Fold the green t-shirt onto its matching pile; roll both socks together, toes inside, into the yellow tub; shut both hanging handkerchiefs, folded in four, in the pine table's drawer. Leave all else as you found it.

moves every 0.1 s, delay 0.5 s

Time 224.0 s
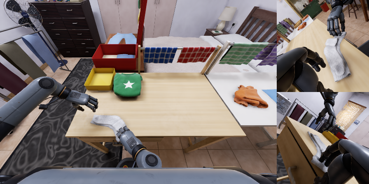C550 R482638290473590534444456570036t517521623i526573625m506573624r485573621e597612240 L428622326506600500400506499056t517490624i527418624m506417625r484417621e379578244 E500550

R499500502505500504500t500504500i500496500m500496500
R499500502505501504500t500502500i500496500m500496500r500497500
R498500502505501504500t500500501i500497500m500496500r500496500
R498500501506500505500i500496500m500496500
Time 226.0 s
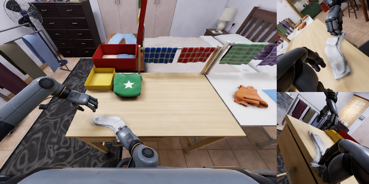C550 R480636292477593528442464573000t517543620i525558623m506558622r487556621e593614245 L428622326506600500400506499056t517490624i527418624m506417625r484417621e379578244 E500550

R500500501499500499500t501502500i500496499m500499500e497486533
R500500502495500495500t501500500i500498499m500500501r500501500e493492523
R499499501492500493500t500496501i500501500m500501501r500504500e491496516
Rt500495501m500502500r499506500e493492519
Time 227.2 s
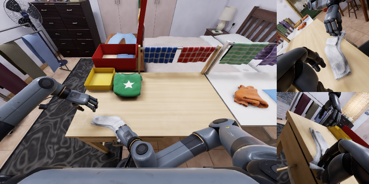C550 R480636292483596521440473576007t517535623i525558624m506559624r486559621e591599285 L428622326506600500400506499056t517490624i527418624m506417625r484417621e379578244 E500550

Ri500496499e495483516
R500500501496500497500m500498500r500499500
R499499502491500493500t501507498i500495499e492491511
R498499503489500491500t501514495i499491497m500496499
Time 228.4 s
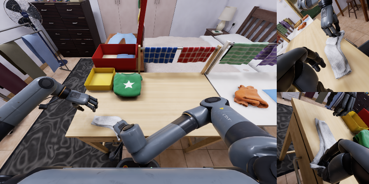C550 R480635293505600493438509578000t517542622i524557624m506556623r487553621e581585303 L428622326506600500400506499056t517490624i527418624m506417625r484417621e379578244 E500550

R499496502496500498500t504529485
R497492503496500497500m500491496
R497489503496500497500e492491507
R497488504496499497500r500499500
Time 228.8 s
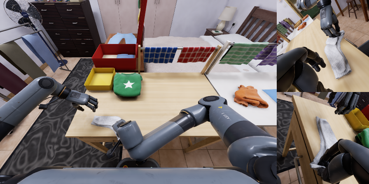C550 R479635293508599490439513578000t517542622i524557624m506556623r487553621e579584304 L428622326506600500400506499056t517490624i527418624m506417625r484417621e379578244 E500550

R497489504496499496500
R495492506495500495500
R494494507492501494500
R493495509491500492500
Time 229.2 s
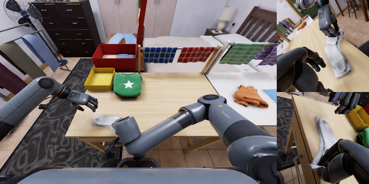C550 R479632294511598485439519577000t517542622i524557624m506555624r487552621e578583305 L428622326506600500400506499056t517490624i527418624m506417625r484417621e379578244 E500550

R492495510491500492500
R491496510490500493500
R491498510490500493500
R492500511492500493500
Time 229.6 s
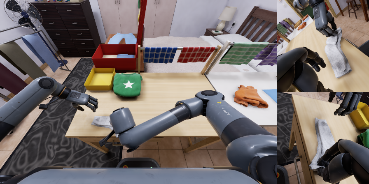C550 R477628296518596477440529575000t517542622i524557624m506555624r487551621e574580308 L428622326506600500400506499056t517490624i527418624m506417625r484417621e379578244 E500550

R492502511493500494500
R492503510493500494500
R492504509493500495500
R493504508494500495500
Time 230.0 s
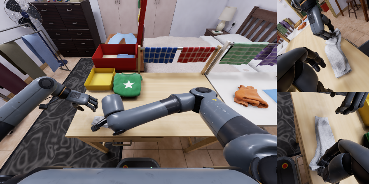C550 R474626300528589463445546569000t517542622i524557624m506555624r487551621e567578310 L428622326506600500400506499056t517490624i527418624m506417625r484417621e379578244 E500550

R495503506494500495500
R498501504496500496500
hold
R500500500
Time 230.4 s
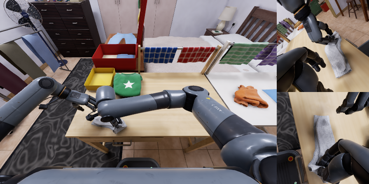C550 R471627304537580453450559563000t517542622i524557624m506555624r487551621e559577311 L428622326506600500400506499056t517490624i527418624m506417625r484417621e379578244 E500550

R500500499
hold
hold
R499500502497500499500e496493503
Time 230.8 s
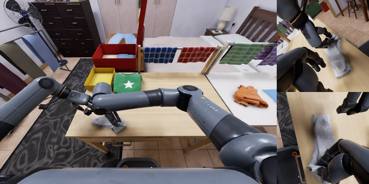C550 R470628306542574447454567558000t517542622i524557624m506555624r487551621e553576311 L428622326506600500400506499056t517490624i527418624m506417625r484417621e379578244 E500550

R497501504495500497500e491489504
R496501505495500496500e487489503
R495500506496500496500e487490502
R496500505496500496500e487492501
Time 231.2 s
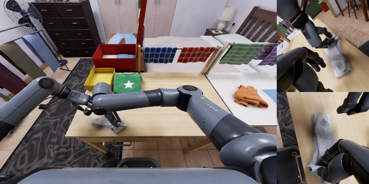C550 R469628306542574448454567558000t517542622i524557624m506555624r487551621e552576311 L428622326506600500400506499056t517490624i527418624m506417625r484417621e379578244 E500550

R497500504497500497500e490497499
R498500503503500503500t503522490i499485494m500494497r500501500
R499499502510500508500t501507498i499494498m500498500r500505500
R500499501513500511500t500496501i500499500m500502501r499506500
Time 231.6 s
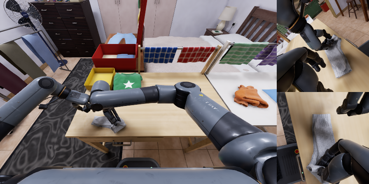C550 R468628307545569443457573553000t517542622i524557624m506555624r487551621e549573312 L428622326506600500400506499056t517490624i527418624m506417625r484417621e379578244 E500550

R500500501513500511500t500493501i500502500m500503501r499506500
R499500500513500511500t500493501m500503500
R499500501513501511500t500494501i500503500m500503500r500503500
R499500501513501511500t500498500i500501500
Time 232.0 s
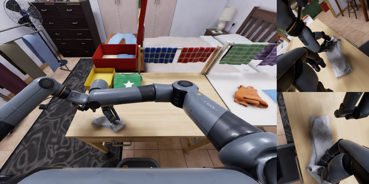C550 R467628309545570444457572554000t517542622i524557624m506555624r487551621e546571313 L428622326506600500400506499056t517490624i527418624m506417625r484417621e379578244 E500550

R500500500513500510500t500499500i500502500r500502500
R500500500513500510500i500501500m500501500
R499501501513500511500t500498500i500503500m500503500r500503500
R499502501513500510500t500497500i500503500m500503500r500503500
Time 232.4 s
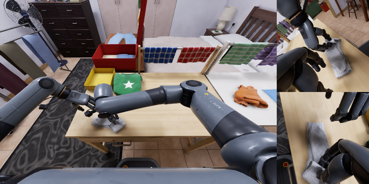C550 R466628310532586460446551567007t517535624i525558625m506558624r486558621e555572313 L428622326506600500400506499056t517490624i527418624m506417625r484417621e379578244 E500550

R499503501512500510500
R499503501512500510500t500496500i500504500m500504500r500504500
R499503500512500510500t500498500i500502500m500502500r500503500
R499503501512500510500t500495500i500505500m500505500r499506500
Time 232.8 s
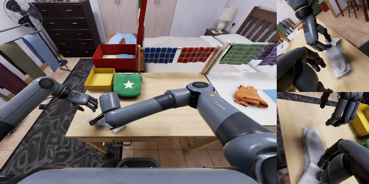C550 R465629311519595476441531575010t517533624i525560625m506560625r486560621e562573313 L428622326506600500400506499056t517490624i527418624m506417625r484417621e379578244 E500550

R499503501511500509500r500504500
R500503501507500505500
hold
hold
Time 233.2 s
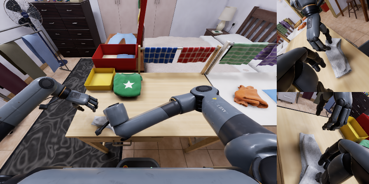C550 R464630312502600497438503578018t517529624i525564625m506564625r486564621e568576311 L428622326506600500400506499056t517490624i527418624m506417625r484417621e379578244 E500550

hold
R500496500497500498500
R501491499495500496500e496490506
R501489498494500496500e495488507
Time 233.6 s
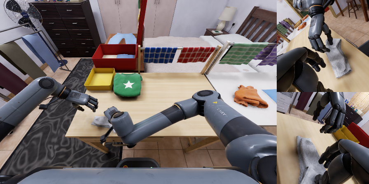C550 R464631313492599510438487578026t517525624i525568625m506568625r485569621e572580308 L428622326506600500400506499056t517490624i527418624m506417625r484417621e379578244 E500550

R502489497494500495500t500498500i500502500m500502500r500502500
R505491494493500495500
R508494489492500496500t500498500
R513496485492500496500t500498500i500502500m500502500r500502500
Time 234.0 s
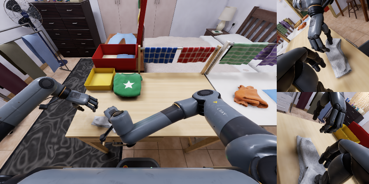C550 R464630313494600507438490578027t517525624i525569625m506569625r485569621e572580308 L428622326506600500400506499056t517490624i527418624m506417625r484417621e379578244 E500550

R516497481491500496500t500497500i500502500m500502500
R517497480491501496500i500503500m500503500r500502500
R515498481491501496500t500498500r500502500
R512498486491500495500t500497500i500503500m500503500r500503500
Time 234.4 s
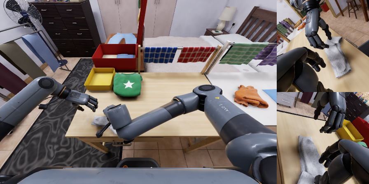C550 R466625311500600497438503578030t516524624i526570625m506570625r485571621e571575311 L428622326506600500400506499056t517490624i527418624m506417625r484417621e379578244 E500550

R508499491492500496500e502495501
R504499495495500497500i500501500m500501500
hold
hold
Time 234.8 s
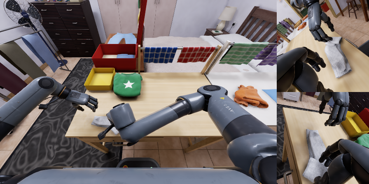C550 R473624302506599484439516577035t516521624i526573625m506573625r485573621e574575310 L428622326506600500400506499056t517490624i527418624m506417625r484417621e379578244 E500550

hold
R501503499
R502506497
R502508496
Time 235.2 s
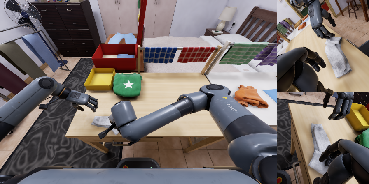C550 R476624298511596475440527575040t516519624i526575625m506575625r485575621e576574310 L428622326506600500400506499056t517490624i527418624m506417625r484417621e379578244 E500550

R502509496
R503509496
R502507497
R499503501500497501500
R496501505500494501500
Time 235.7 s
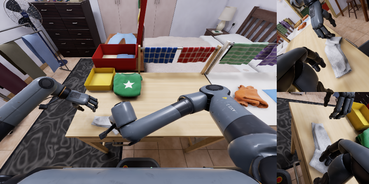C550 R476625297511596475440527575040t516519624i526575625m506575625r485575621e576574310 L428622326506600500400506499056t517490624i527418624m506417625r484417621e379578244 E500550

R495500506500493500500
R494499506500492500500
R494499507500492500500
R494499506500493500500
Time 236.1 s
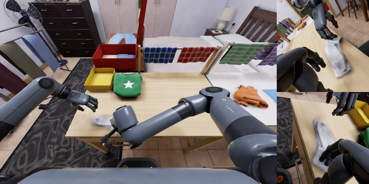C550 R477629296511596475440527575040t516519624i526575625m506575625r485575621e577576309 L428622326506600500400506499056t517490624i527418624m506417625r484417621e379578244 E500550

R495499506500493500500
R495499506500493500500
R495499506500493500500
R494499506500493501500
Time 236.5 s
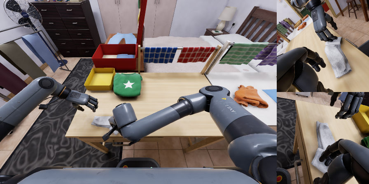C550 R475629298513596476433526570040t516519624i526575625m506575625r485575621e576575309 L428622326506600500400506499056t517490624i527418624m506417625r484417621e379578244 E500550

R494499506500493501500
R495500506500493500500
R497500504
R499499501500499500500
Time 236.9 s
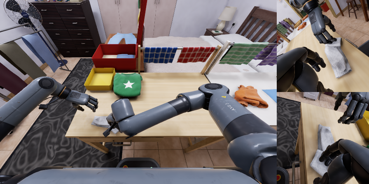C550 R473629301516596478425526561040t516519624i526575625m506575625r485575621e574573311 L428622326506600500400506499056t517490624i527418624m506417625r484417621e379578244 E500550

hold
R501500500
R500499500
R500493500 L500499500
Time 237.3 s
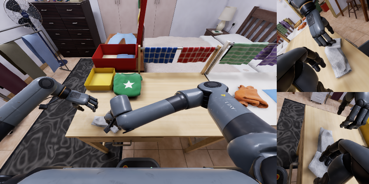C550 R470628304518596480419526552040t516519624i526575625m506575625r485575621e573571312 L428622326506600500400506499056t517490624i527418624m506417625r484417621e379578244 E500550

R500486500e500490503
R500484500 L500498500
R501485500500499501500m500501500 L500497500
R505490502502498504500
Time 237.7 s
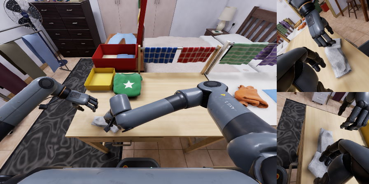C550 R470628304518596480418526551040t516519624i526575625m506575625r485575621e573571312 L428622326506600500400506499056t517490624i527418624m506417625r484417621e379578244 E500550

R510497503504497507500t500499500i500501500r500501500 L501498500500501500500t500499500i500501500r500501500
R518500504505496509500 L504499498500505501500m500501500
R525501506505496509500t500498500i500502500m500501500r500502500 L507500496501509503500t500498500m500502500r500502500
R532501509505497509500i500501500 L513501494501511503500t500495500i500503500
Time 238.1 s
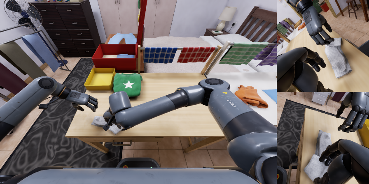C550 R470624304518596480418526551040t516519624i526575625m506575625r485575621e573568313 L428622326506600500400506499056t517490624i527418624m506417625r484417621e379578244 E500550

R536501511505497509500i500501500m500501500 L518501492501511503500t500498500i500502500m500502500r500502500
R540502512505496509500m500501500 L523501489502511503500t500496500i500503500
R542502512505496509500t501499500i500501500m500501500r500501500 L527502487501511503500t500490499i500506500m500504500r500502500
R541502512505497509500i500501500e542475463 L529502486501511502500t500498500i500501500m500501500
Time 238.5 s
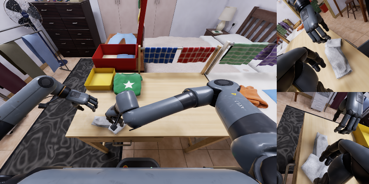C550 R475621306510599486414515549041t516518624i526576625m506576625r485576621e582568310 L429621325505600500400505502055t517489624i527418624m506417625r484417621e379578245 E500550

R540502513505497509500t500498500i500501500m500501500r500501500e533456470 L530502486501511502500i500500501m500501500
R539502513504497508500i500501500e526457471 L531503485501511503500i500499500m500501500r500502500e503503513
R537501513504497509500i500501500m500501500r500501500e521469468 L533503484501511503500t500501500i500501500m500502500
R533502511505496509500t500499500i500501500m500501500r500501500 L534502483501511502500t500497500i500502500m500501500r500503500
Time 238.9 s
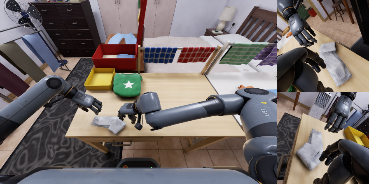C550 R490621311496600495410499545044t516517624i526577625m506577625r485577621e604567297 L436622322500600502402500519049t517486624i527421624m506420625r484419621e379578248 E500550

R529502509505496509500t500499500i500502500m500501500r500502500 L534502483501511502500t500499500m500501500r500501500
R522502506505497509500t500499500m500501500 L532503485501511502500t500496500i500503500m500502500r500502500
R515501504505497509500 L529503487501511502500t500499500i500502500m500501500r500501500
R508501502503498506500 L525502488502511503500t500498500i500502500m500501500r500503500
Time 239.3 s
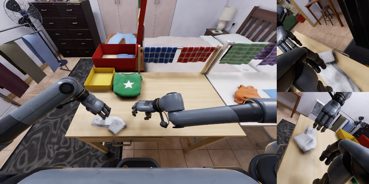C550 R507622316483599502409484539046t517515624i526578625m506578625r485578621e619552282 L449623316496600503407495535045t517483624i526423625m506422625r485421621e380579253 E500550

R502500501501499502500 L521501489502511503500t500492499i500506499m500503500r500503500
L515501492501511502500t499500500i500501500m500501500
L509501495501511502500t500501500m500502500
L505500498500507501500
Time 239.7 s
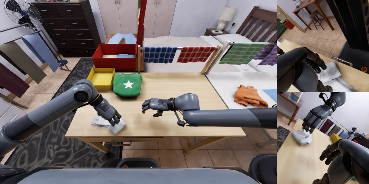C550 R519622320469595509411468532049t517514624i527580625m506579625r484580621e625544271 L463624309493600506414491551041t517482624i526425625m506424625r485423621e384583261 E500550

hold
L500500500500500500500
hold
Lt500499500m500501500r500501500
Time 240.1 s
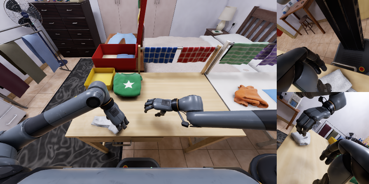C550 R521622321464593511412462529049t517514624i527580625m506580625r484580621e625543269 L472625304490599509423486562033t517477623i526429624m506426625r485426621e389587269 E500550

L500503499500500501500
L501507499501500503500i500501500
L502511499501500503500
L503514498501500503500t500499500m500501500r500501500
L503516497501500503500t500497500i500502500
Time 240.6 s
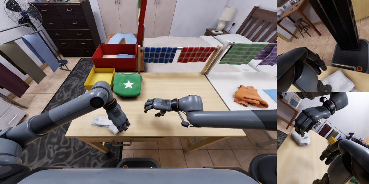C550 R521622321464593511412463529049t517514624i527580625m506580625r484580621e625543269 L474625304489599511429485569036t517479623i526427625m506427625r485427621e391587272 E500550

L502515498501499503500t500499500i500501500
L502513498501499503500t500498500i500503500m500501500r500505500
L502510498501500503500t500499500m500501500r500501500
L501506499501500503500t500498500r500505500
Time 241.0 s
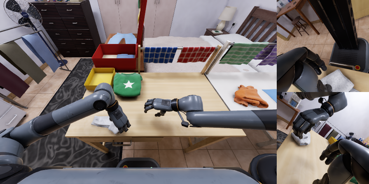C550 R521622321464593511412463529049t517514624i527580625m506580625r484580621e625543269 L475629303485598511429482568034t517479623i526428625m506428624r485428621e392588272 E500550

L499502501502500502500t500491498i500505498m500503499r500505500
L498501501502500502500t500497500i500502500m500503500r500502500
L498501501502500503500t500494499i500504499m500502500r500503500
L498500501503500503500t501484496i499509498m500504499
